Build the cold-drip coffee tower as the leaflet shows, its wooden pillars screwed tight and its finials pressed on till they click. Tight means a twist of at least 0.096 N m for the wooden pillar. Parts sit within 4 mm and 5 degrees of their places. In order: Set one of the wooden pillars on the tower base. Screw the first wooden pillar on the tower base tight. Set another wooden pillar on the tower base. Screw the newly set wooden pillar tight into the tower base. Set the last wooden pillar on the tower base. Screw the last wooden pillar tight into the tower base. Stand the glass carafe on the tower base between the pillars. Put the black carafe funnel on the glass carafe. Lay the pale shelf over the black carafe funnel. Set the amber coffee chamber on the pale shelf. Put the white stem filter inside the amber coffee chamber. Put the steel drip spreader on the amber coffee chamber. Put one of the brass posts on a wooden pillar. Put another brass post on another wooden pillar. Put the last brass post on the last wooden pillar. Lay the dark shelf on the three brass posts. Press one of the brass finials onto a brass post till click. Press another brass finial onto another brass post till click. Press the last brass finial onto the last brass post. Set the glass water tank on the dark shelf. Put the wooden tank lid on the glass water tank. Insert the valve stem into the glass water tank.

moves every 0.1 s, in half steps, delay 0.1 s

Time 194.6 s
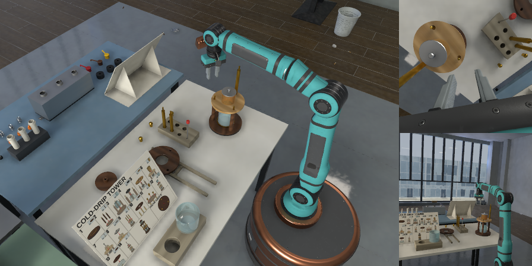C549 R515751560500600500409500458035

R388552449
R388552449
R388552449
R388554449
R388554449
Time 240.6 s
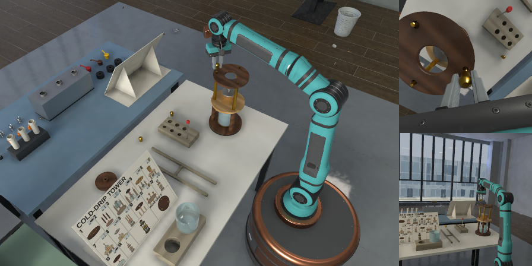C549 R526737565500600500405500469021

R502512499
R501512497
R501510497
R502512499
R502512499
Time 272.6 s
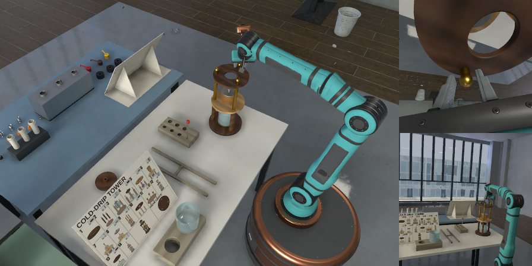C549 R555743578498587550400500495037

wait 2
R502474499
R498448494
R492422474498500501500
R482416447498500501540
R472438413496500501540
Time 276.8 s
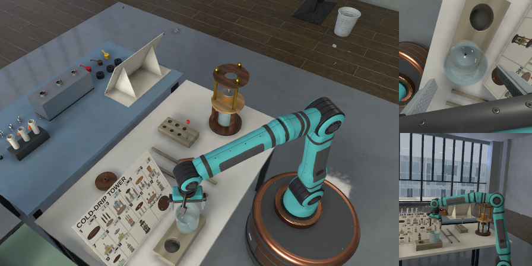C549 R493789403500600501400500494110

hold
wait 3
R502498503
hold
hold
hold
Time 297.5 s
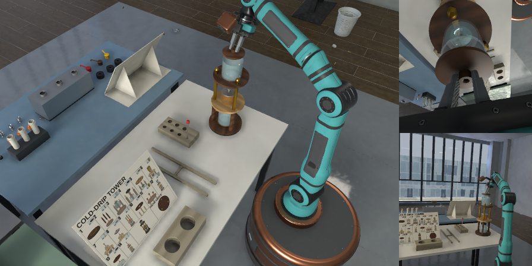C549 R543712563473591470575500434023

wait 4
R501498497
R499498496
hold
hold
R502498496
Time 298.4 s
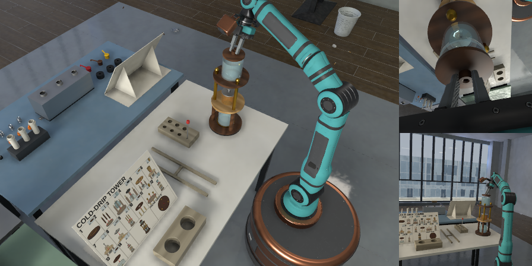C549 R543713562473591470575500434023

hold
hold
R501512497
R502526499500502500500
R502532499
R503524498
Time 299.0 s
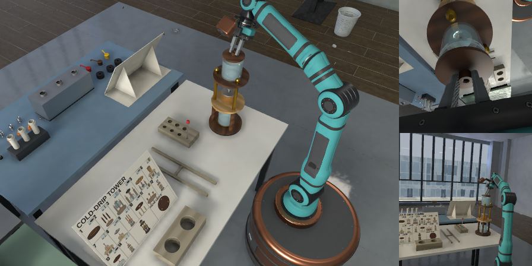C549 R543716562473591470575500433023

R501516497500500500500
R501510497
hold
hold
hold
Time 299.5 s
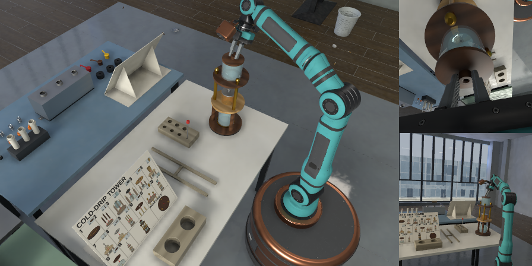C549 R543719562473591470574500433023

R502498499500500500515
hold
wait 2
R502498496
hold
hold
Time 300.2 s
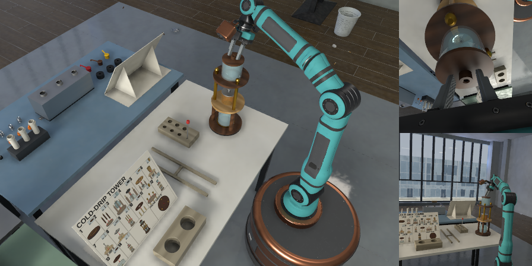C549 R544719562473591469574500433038

R501498497
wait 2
R498472497
R489452490500502500500
R460452469502512499500
R428476444503524498496
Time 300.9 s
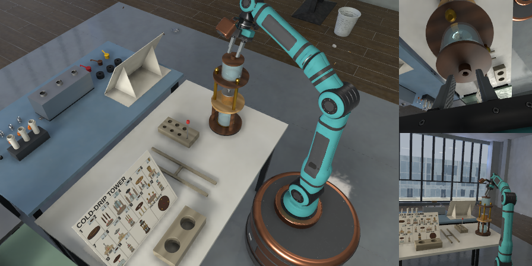C549 R541714561473591470573500432038

R405504428505536497500
R398526424506542494500
R399540425504544495500
R400550427504546495500
R404556429504546495500
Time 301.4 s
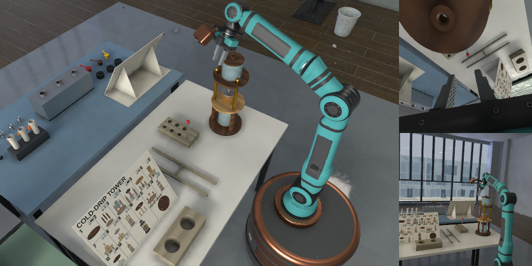C549 R520719546470594482549499413034

R406564433504546495500
R412574435504546495500
R418584441504546495500
R429596446503546493500
R438606452501546494500
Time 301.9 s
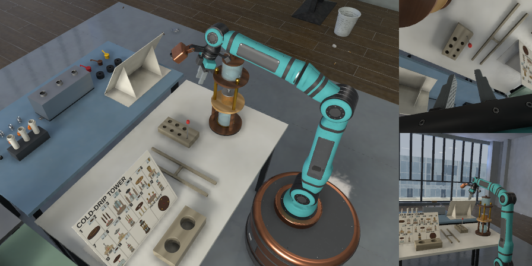C549 R500736532472596495516500401034

R449616462500546493500
R460622469500546493500
R470626476500544493500
R479626483498544494500
R487618487499538496500
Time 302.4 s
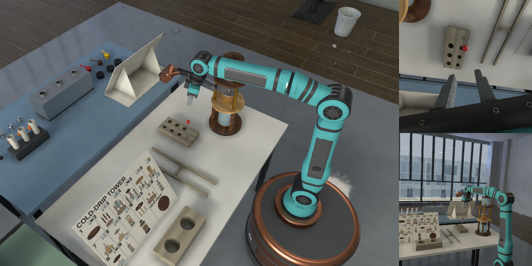C549 R491763525478597504481500402034

R493606493499530496500
R498580497501518497500
R502554499
R503526501
hold
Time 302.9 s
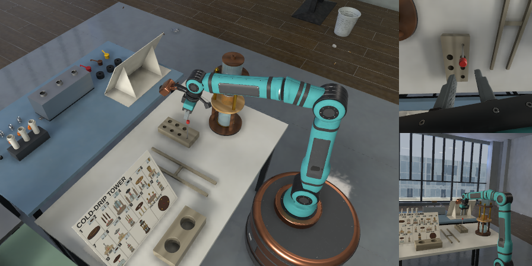C549 R490781525481598507467500406034

R502500499
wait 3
R503498501
R504496502
hold
hold
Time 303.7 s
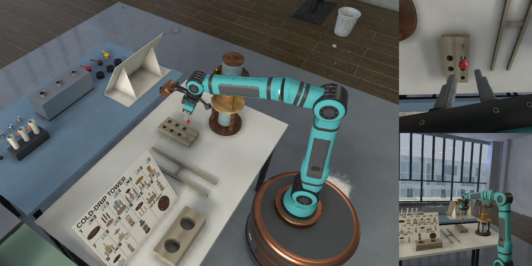C549 R490781525480598507467500405034

R503498501
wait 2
R504516502503502508500
R506534501505502516500
R507544503506500520500
R506538501505500518500
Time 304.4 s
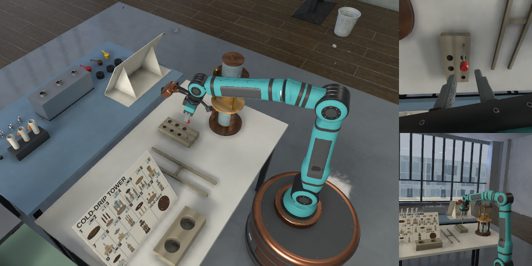C549 R491786525474596509467500406034

R501530502
R502522499
R502518499
R502514499
R503508501
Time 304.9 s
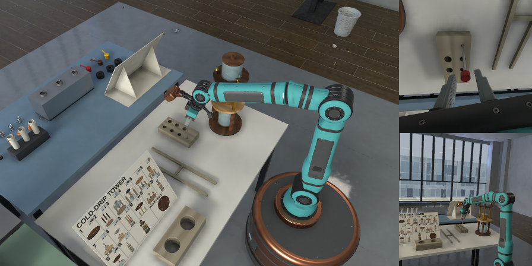C549 R491792525469595510467500406034

hold
hold
R502498499500500500473
hold
hold
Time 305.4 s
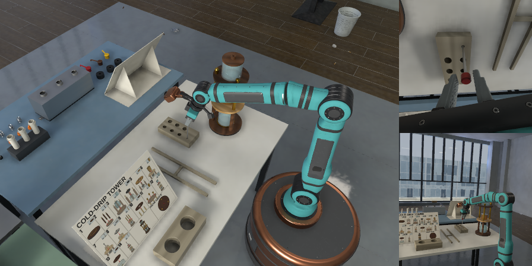C549 R491792525469595510467500406017

hold
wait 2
R503474501
R503448501
R503422501
R502408499
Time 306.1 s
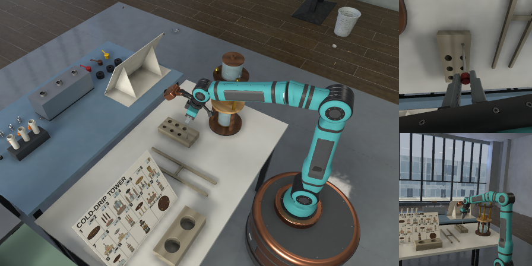C549 R491786525469595510467500406017

R500392500
R502378499
R502370499
R502368499
R503366501
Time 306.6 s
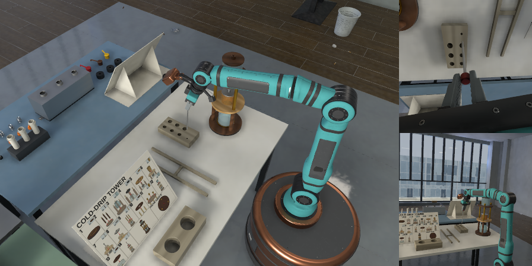C549 R491760525469595510467500406017

R503366501
R503366501
R502368499501500497500
R503368501
R504368502
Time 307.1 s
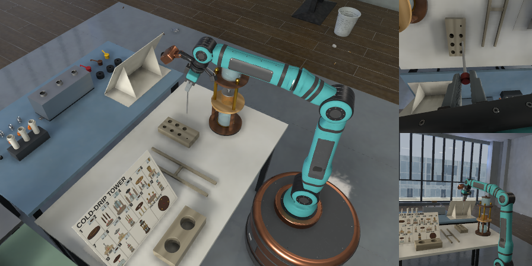C549 R491731525471595511467500406017

R510366505
R515368509
R521370515
R529372519
R539378527499500498500
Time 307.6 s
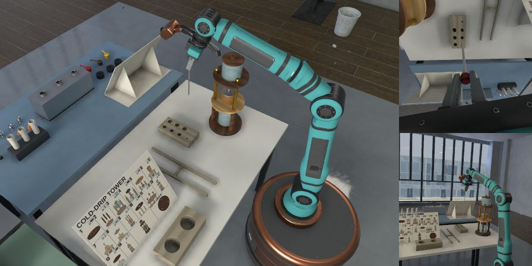C549 R494702528471595510467500406017

R551382534
R564394544
R575406553
R588424562
R597440568
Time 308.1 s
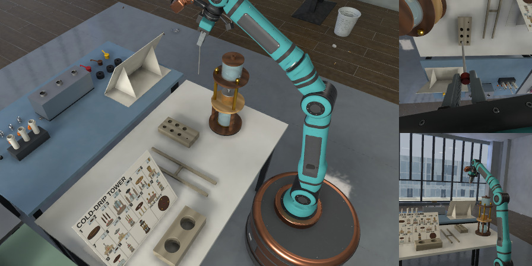C549 R507680537471595510467500406017

R604458571499500498500
R607468573
R609476575501500497500
R606478574
R600480569
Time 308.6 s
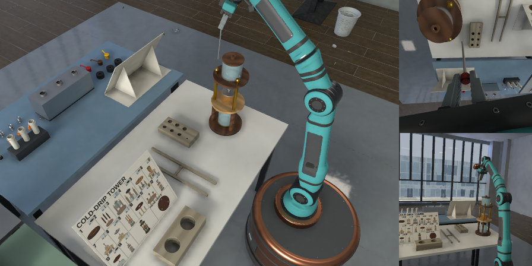C549 R530673554472595509467499406017

R589484559
R563494542
R540504524
R518506510
hold
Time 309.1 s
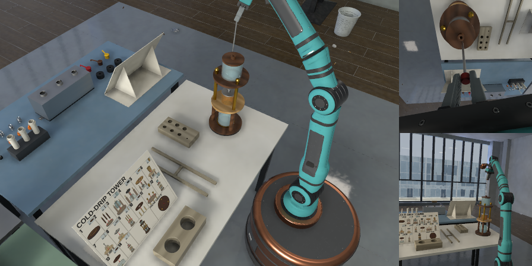C549 R543672563472596509467500406017

hold
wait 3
R502498496
hold
hold
R502498496499500498500
